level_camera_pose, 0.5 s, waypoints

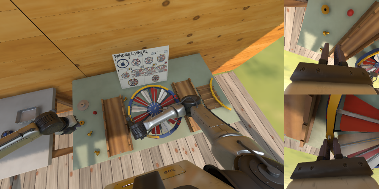R -20 717 12, 0 100 0, 60 0 80, 13. L -391 605 39, 1 100 0, 79 -1 62, 18. Base. Head -15 69. Camera 800, 0 93 36, 100 0 0
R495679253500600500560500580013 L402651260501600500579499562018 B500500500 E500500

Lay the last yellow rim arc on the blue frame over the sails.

R495679253500600500560500580026
